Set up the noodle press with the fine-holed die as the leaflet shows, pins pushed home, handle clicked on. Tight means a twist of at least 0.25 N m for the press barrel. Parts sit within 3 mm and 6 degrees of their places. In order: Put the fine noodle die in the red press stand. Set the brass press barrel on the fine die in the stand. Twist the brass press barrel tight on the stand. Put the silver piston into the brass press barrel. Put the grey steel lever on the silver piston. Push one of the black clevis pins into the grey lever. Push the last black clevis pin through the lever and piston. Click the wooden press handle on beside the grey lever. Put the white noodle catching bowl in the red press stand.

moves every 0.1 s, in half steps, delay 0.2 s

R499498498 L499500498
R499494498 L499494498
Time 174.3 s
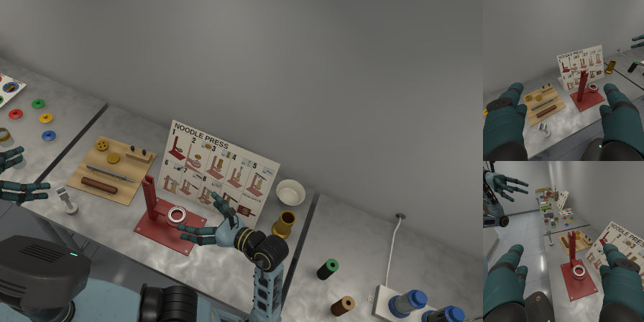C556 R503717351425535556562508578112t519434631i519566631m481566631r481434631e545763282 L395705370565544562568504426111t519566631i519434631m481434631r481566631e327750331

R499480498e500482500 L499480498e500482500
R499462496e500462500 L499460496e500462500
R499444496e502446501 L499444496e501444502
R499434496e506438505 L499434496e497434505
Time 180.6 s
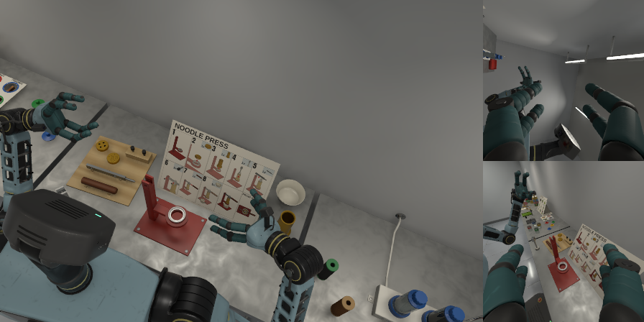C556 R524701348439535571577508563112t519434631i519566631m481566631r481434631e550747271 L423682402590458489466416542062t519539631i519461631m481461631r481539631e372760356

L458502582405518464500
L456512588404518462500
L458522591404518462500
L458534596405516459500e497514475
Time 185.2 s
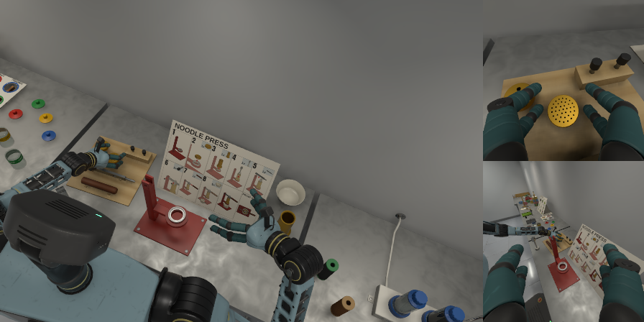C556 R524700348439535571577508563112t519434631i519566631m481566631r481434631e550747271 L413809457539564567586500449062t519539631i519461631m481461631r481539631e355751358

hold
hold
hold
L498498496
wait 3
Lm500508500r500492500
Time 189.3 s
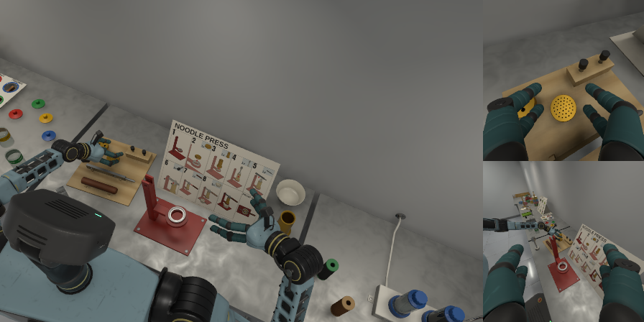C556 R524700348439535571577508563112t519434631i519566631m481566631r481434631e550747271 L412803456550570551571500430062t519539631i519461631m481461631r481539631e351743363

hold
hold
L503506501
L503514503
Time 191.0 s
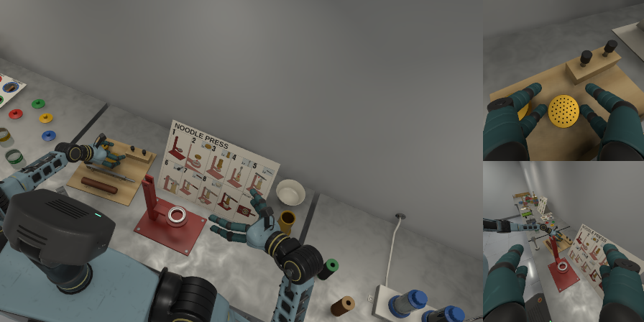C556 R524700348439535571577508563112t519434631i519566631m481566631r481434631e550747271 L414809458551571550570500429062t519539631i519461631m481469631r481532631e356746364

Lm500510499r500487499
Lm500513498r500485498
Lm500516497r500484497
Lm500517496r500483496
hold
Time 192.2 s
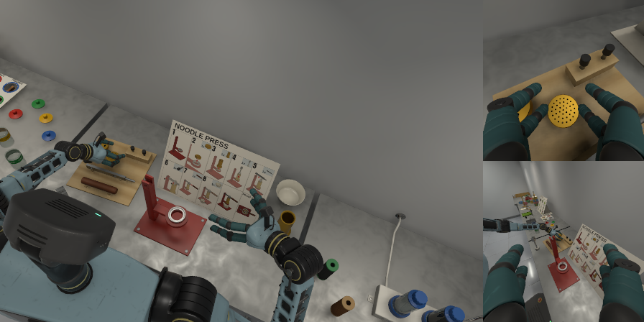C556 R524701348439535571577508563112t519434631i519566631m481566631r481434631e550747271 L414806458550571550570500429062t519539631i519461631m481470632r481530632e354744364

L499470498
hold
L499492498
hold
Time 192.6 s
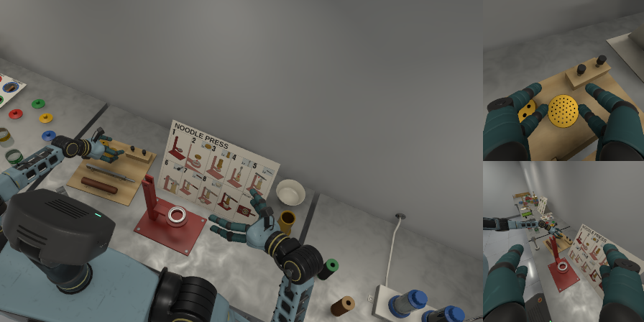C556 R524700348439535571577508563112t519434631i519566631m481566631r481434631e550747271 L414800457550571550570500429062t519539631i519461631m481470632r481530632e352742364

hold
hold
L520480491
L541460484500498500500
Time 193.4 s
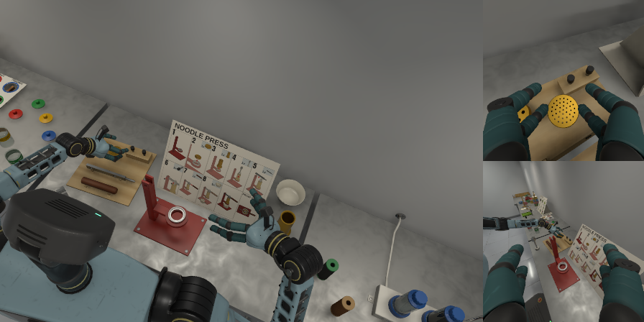C556 R524700348439535571577508563112t519434631i519566631m481566631r481434631e550747271 L422792455550570551571500430062t519539631i519461631m481470632r481530632e351741364

L604412458
L605414455502496499500
L606416452502496499500
L607420450502496499500
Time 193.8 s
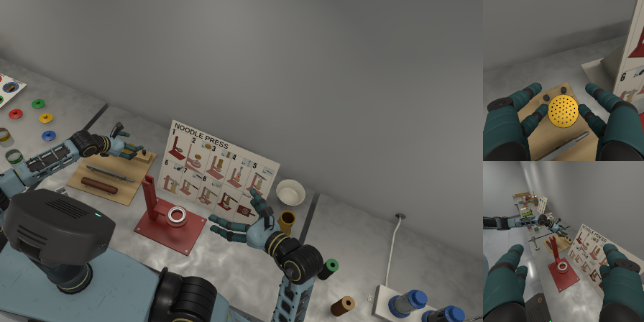C556 R524701348439535571577508563112t519434631i519566631m481566631r481434631e550747271 L439778448549569553573500432062t519539631i519461631m481470632r481530632e355741367

L607424445502496499500
L608426443503496501500e572500529
L608430438503496501500e579496528
L608434432e585494528
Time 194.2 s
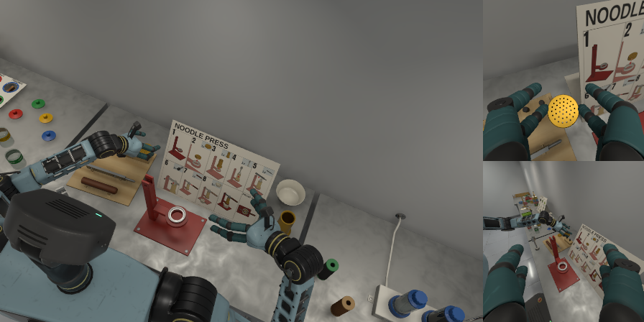C556 R524701348439535571577508563112t519434631i519566631m481566631r481434631e550747271 L456766441548569555575501434062t519539631i519461631m481470632r481530632e365742372

L607442426503498501500e589494522
L604450420501498502500e591494518
L602460410501498502500e594496510
L596470402501498502500e591498503
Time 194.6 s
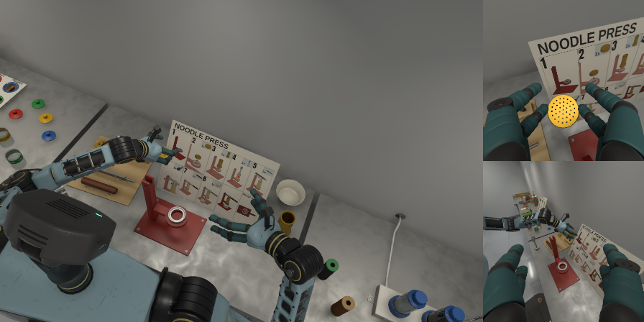C556 R524701348439535571577508563112t519434631i519566631m481566631r481434631e550747271 L474757430546569556576502435062t519539631i519461631m481470632r481530632e379741376

L585488392499498503500e583506494
L568506384499498503500e572512485
L544528379e549524478
L522546378496498502500e526534471
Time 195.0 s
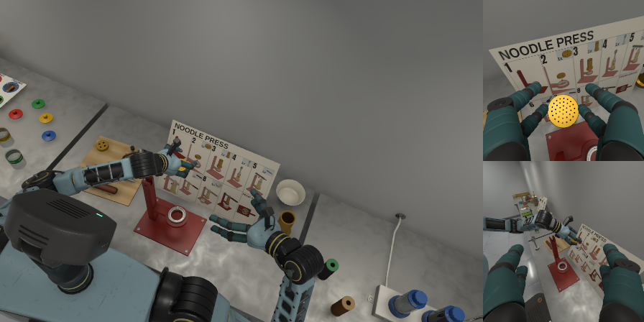C556 R525701348439535571577508563112t519434631i519566631m481566631r481434631e550747271 L489754414544570557577503436062t519539631i519461631m481470632r481530632e392742375

L494564384496498500500e500544465
L473572391493498499500e476548462
L461572408e463546466
L460562426495498498500e462538469
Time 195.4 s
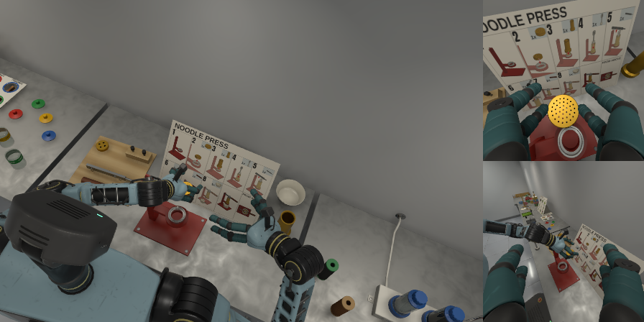C556 R524701348439535571577508563112t519434631i519566631m481566631r481434631e550747271 L490763395543571556578502437062t519539631i519461631m481470632r481530632e394748370

L470542452e471524480
hold
hold
hold
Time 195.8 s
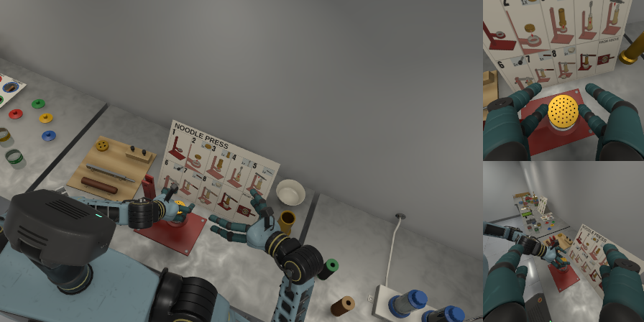C556 R524700348439535571577508563112t519434631i519566631m481566631r481434631e550747271 L485771386544571555578500438062t519539631i519461631m481470632r481530632e388753366

hold
hold
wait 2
L496510500
L496520500
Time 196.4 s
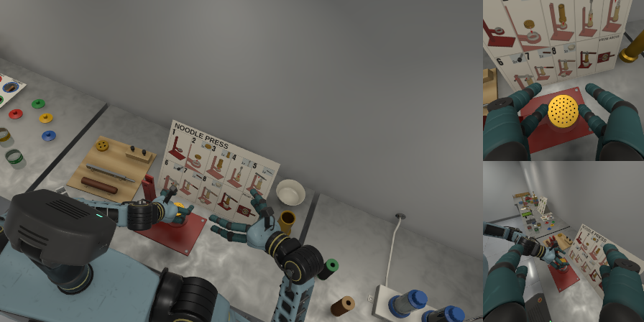C556 R524701348439535571577508563112t519434631i519566631m481566631r481434631e550747271 L485772386544571555578500438062t519539631i519461631m481470632r481530632e388753366

L496532500
L495538498502500499500
L495534498
L495528498
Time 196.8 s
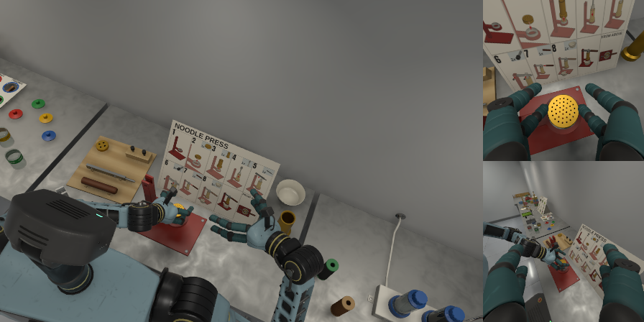C556 R524701348439535571577508563112t519434631i519566631m481566631r481434631e550747271 L485776386543571555578500438062t519539631i519461631m481470632r481530632e387754365

L495520498
L497514499
L497508499
hold
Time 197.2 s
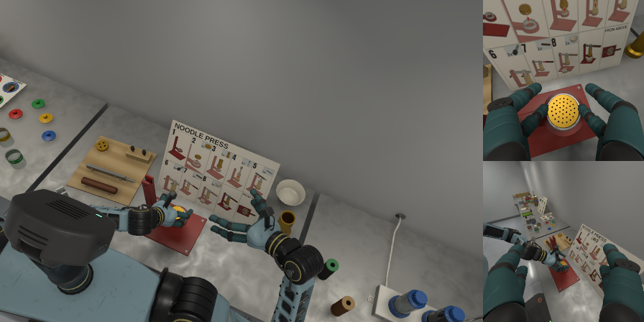C556 R524701348439535571577508563112t519434631i519566631m481566631r481434631e550747271 L485780386544571555578501438062t519539631i519461631m481470632r481530632e386756364

hold
hold
Lm500489500r500513500
Lm500484500r500517500
Lm500483500r500518500
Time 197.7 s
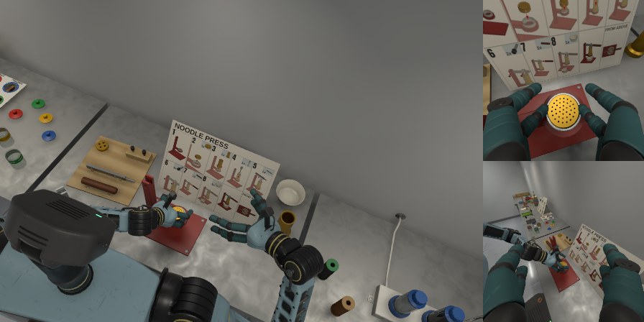C556 R524701348439535571577508563112t519434631i519566631m481566631r481434631e550747271 L485781386544571555578500438062t519539631i519461631m481470631r481530632e386756363

L499500498m500491499r500512499
Lm500502499r500500499
Lm500506500r500494499
hold
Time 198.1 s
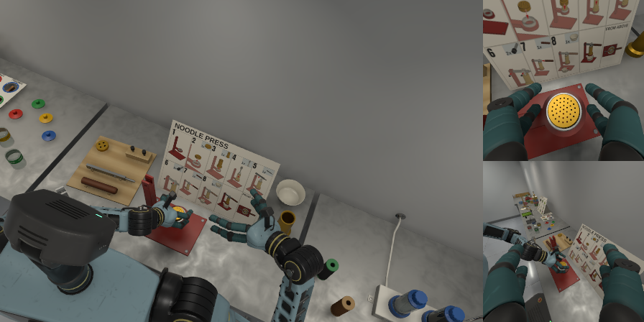C556 R524701348439535571577508563112t519434631i519566631m481566631r481434631e550747271 L485781386544571555578500438062t519539631i519461631m481455631r481547632e386756363

Lr500495500
Lm500502500
hold
hold
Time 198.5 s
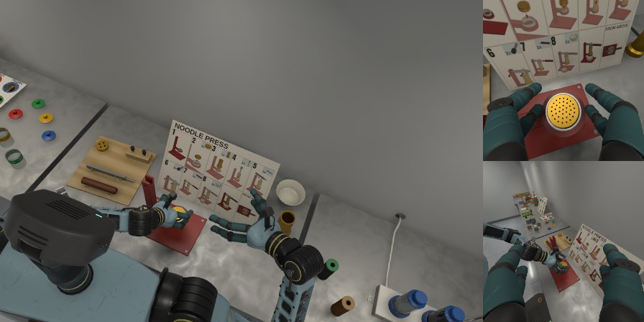C556 R524701348439535571577508563112t519434631i519566631m481566631r481434631e550747271 L485781386544571555578500438062t519539631i519461631m481461631r481540631e386756363

R496482515512498517500t500512500i500488500m500488500r500512500 L496490495m500499500
R495462533525496535500 L495478494e502492510
R499436551538496555500t500511500i500489500m500489500r500511500 L492466493
R507418558547496571500t500510499i500490499m500490499r500510499 L494458492
R525404557550500583500t500511500i500490500m500490500r500510500 L495450494
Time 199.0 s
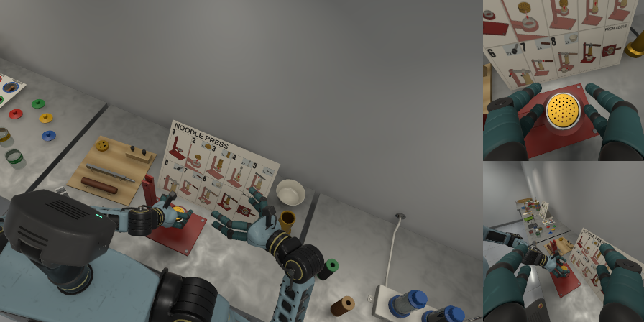C556 R524697351434523572575512565095t519445631i519556632m481556632r481444632e549749273 L484779385544571555578500438062t519539631i519461631m481461631r481540631e386755364

R543396551549502590500t500511500i500489500m500489500r500511500 L500442496501500502500
R565400543545506594500t500503500i500495500m500495500r500505500 L506434504
R583408537540510594500t500513499i500479499m500479499r500521499e456542557 L510428508502498504500e538476520
R598424537533514593500t500503500i500496500m500496500r500504500 L514426511e543472522
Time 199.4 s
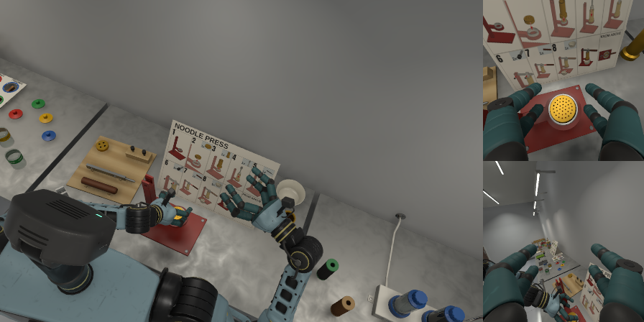C556 R528681360434475571566526570072t519457631i519545631m481545631r481455631e543757283 L484771385543571555578501438062t519539631i519461631m481460631r481540631e388753366

R609438538524516592500t500513499i500482498m500482498r500518498 L514424516e543468522
R618458543517518591500t500497500i500505500m500505500r500495500 L510424517501498502500e540468521
R622478546510520590500t500496500 L506424519501498502500e535468519
R620500551502520587500i500509500m500509500r500491500 L498426521501498502500e527468521
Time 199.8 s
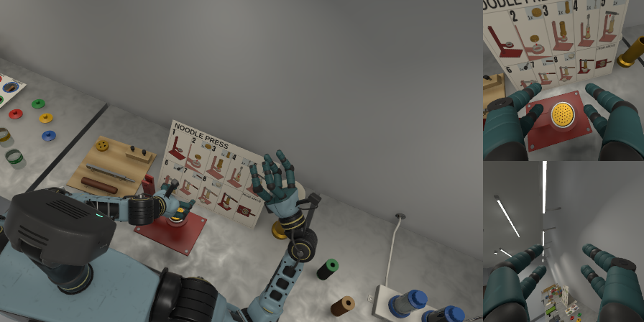C556 R545668367462437567553545572050t519466631i519532631m481532631r481468631e538762290 L487760387542572556579502438062t519539631i519461631m481460631r481540631e395749370

R617520555497520585500 L491426524
R609538556491520583500 L480430529500498500500
R602554557485520579500 L472434530
R592572557480520577500 L464440532
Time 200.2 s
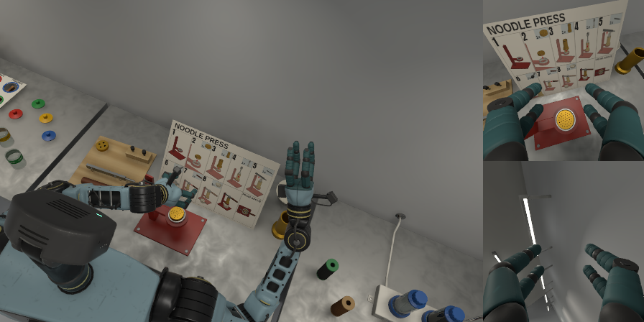C556 R565668376501427569534565568063t519460631i519540631m481540631r481460631e540760289 L487748391540572557579503439062t519539631i519461631m481460631r481540631e398744373

R583588557474520573500e585404440 L458444532
R571602556468520571500 L449450534501498497500
R560614554464518567500 L443456534
R546622549461516564500 L439462534499500498500
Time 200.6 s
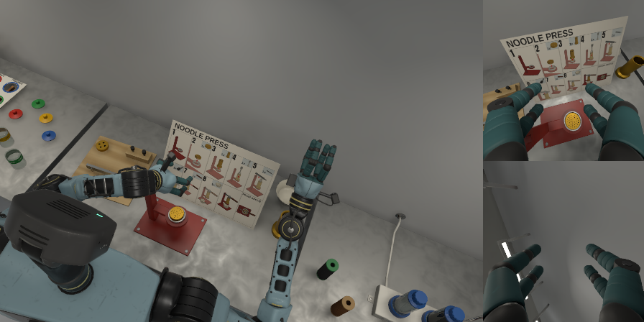C556 R581679385535442574509580559064t519460631i519540631m481540631r481460631e552748279 L481738396541572556580503439062t519539631i519461631m481460631r481540631e395741375

R537626543457514561500 L436466533499500498500e452490511
R527630536455512560500 L433470532499500498500
R520630530454510558500 L432474533499500498500
R511632524452510554500 L431478531499500498500
